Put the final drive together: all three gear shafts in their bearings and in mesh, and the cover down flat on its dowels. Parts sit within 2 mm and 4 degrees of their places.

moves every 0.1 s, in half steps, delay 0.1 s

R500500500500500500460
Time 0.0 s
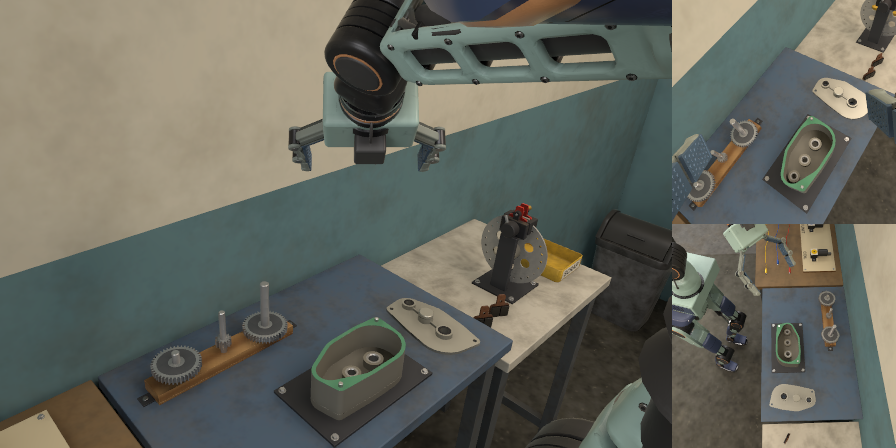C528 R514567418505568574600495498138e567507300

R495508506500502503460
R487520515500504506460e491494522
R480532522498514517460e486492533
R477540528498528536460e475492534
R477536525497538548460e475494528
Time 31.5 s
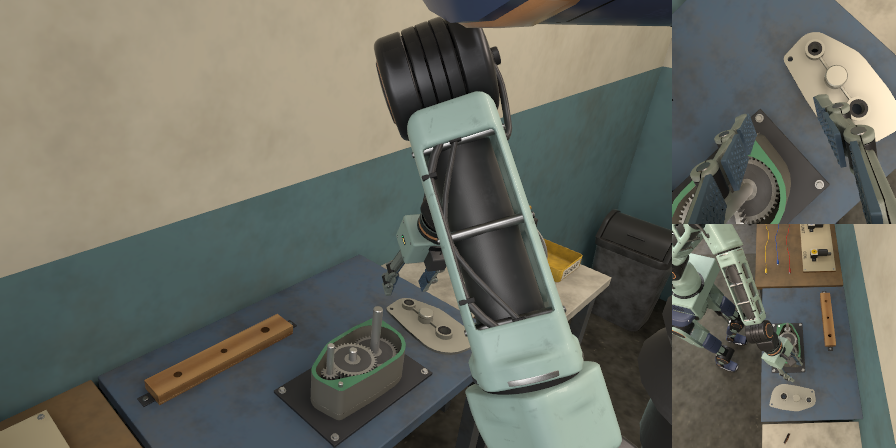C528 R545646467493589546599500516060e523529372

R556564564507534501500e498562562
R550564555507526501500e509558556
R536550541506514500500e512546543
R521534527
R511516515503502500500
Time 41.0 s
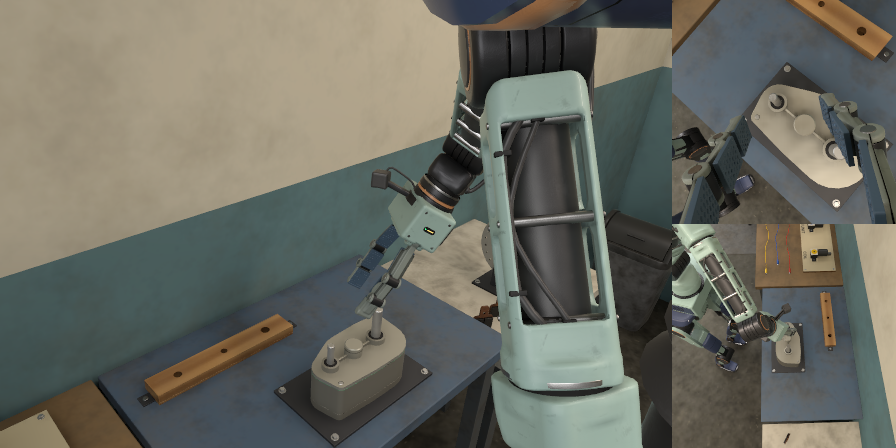C528 R518623429450587494488500599069e539516359

hold
hold
hold
hold
hold
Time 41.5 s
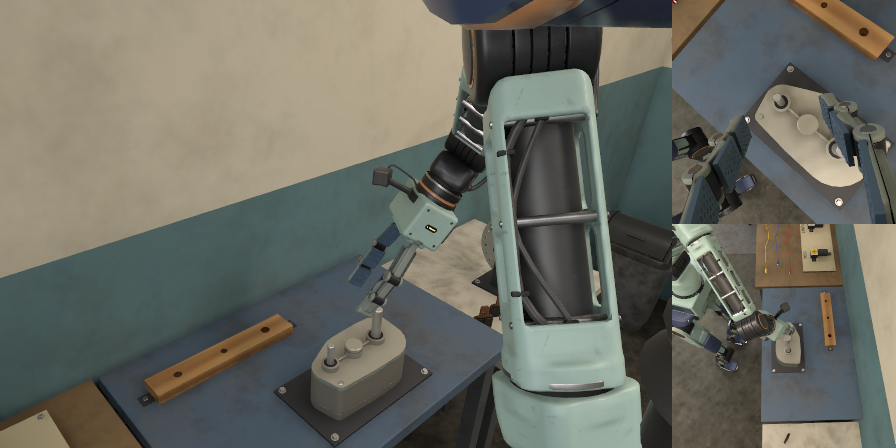C528 R518623429450586493487500599069e539516360

hold
hold
hold
hold
hold
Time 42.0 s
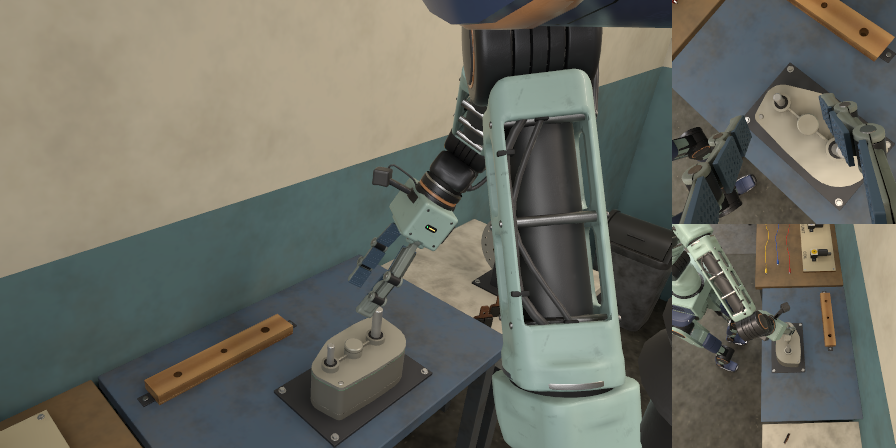C528 R518623429450586493487500599069e539516360

done
